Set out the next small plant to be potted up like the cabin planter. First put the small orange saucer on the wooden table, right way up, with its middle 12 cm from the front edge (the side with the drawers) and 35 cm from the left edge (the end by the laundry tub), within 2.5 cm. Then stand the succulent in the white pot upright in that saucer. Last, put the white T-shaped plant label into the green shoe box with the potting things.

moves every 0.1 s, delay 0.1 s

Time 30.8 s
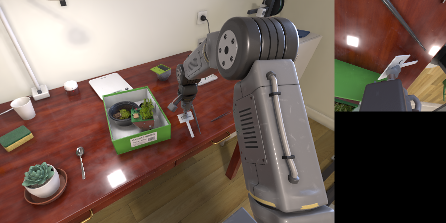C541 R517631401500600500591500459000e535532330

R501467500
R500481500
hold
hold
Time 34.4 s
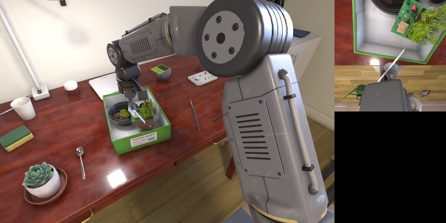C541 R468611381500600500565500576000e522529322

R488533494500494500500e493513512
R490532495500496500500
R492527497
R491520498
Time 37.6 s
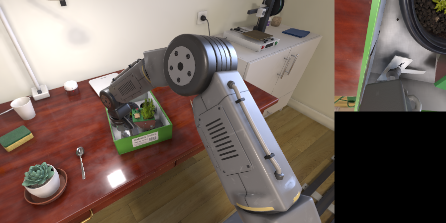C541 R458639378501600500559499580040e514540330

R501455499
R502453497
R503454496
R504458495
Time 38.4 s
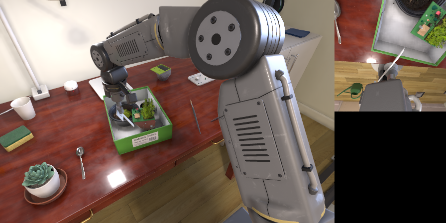C541 R460606375499600500559500581040e522527319

hold
hold
hold
hold
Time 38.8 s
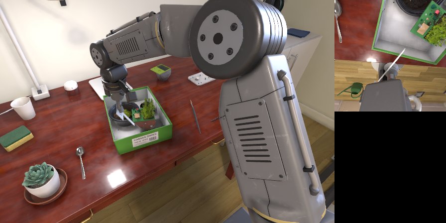C541 R460606375500600500559500581040e522527319

hold
hold
hold
hold
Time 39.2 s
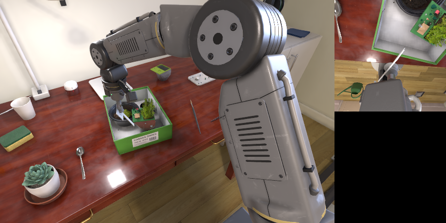C541 R460606375500600500559500581040e522527319

hold
hold
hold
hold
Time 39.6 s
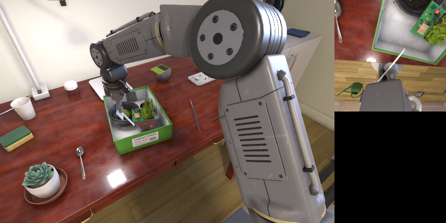C541 R460606375500600500559500581040e522527319

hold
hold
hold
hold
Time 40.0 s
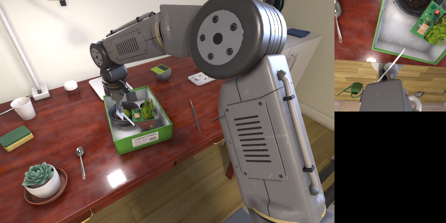C541 R460606375500600500559500581040e521527319

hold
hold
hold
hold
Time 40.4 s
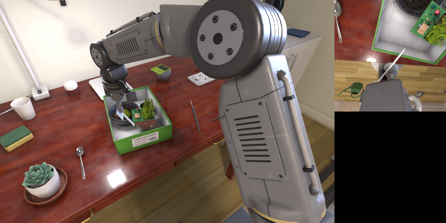C541 R460606375500600500559500581040e521527319

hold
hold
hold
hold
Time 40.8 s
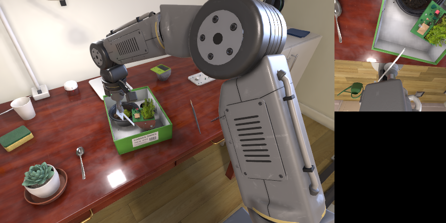C541 R460606375500600500559500581040e521527319

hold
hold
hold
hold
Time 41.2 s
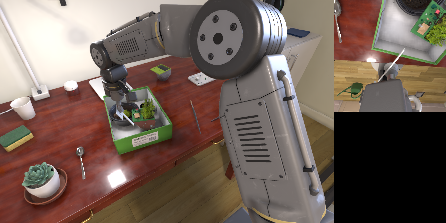C541 R460606375500600500559500581040e522527319

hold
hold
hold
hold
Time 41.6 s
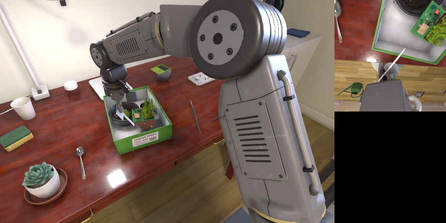C541 R460606375500600500559500581040e522527319

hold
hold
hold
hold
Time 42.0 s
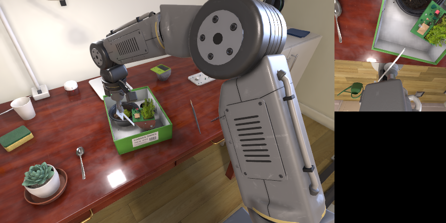C541 R460606375500600500559500581040e522527319

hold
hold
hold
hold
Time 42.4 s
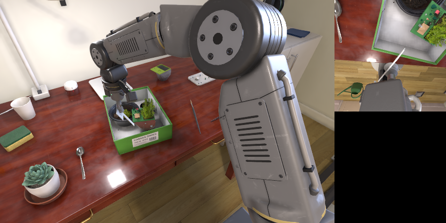C541 R460606375500600500559500581040e522527319

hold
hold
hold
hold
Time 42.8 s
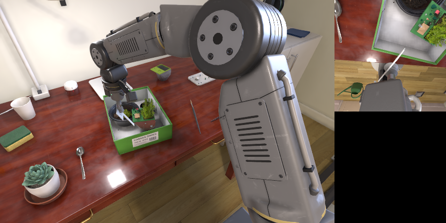C541 R460606375500600500559500581040e522527319

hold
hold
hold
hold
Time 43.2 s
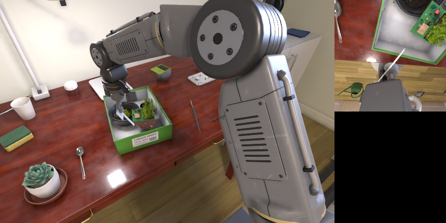C541 R460606375500600500559500581040e522527319

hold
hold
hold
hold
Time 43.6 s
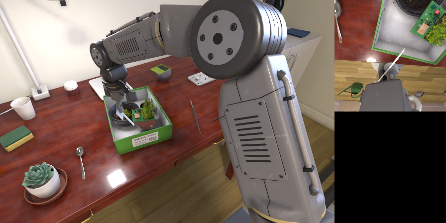C541 R460606375500600500559500581040e522527319

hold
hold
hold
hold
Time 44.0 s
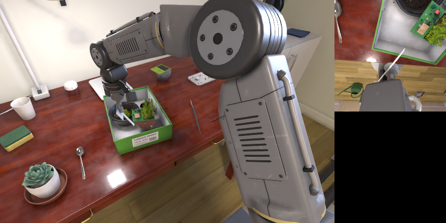C541 R460606375500600500559500581040e522527319

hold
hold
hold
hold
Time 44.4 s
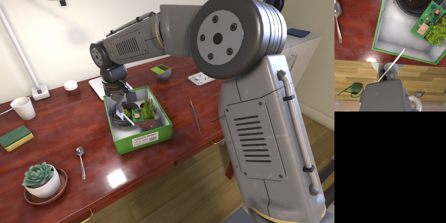C541 R460606375500600500559500581040e522527319

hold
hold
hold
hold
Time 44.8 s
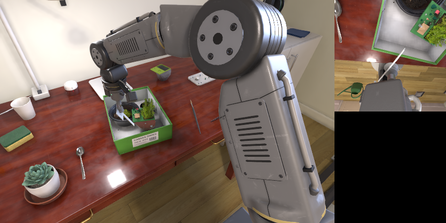C541 R460606375500600500559500581040e522527319

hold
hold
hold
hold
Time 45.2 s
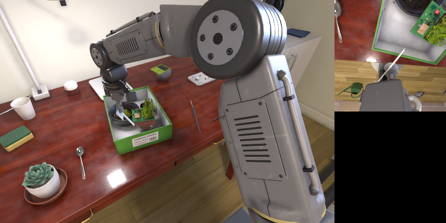C541 R460606375500600500559500581040e522527319

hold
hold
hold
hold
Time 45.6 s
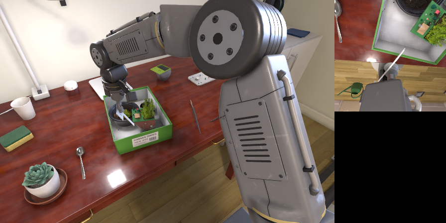C541 R460606375500600500559500581040e522527319

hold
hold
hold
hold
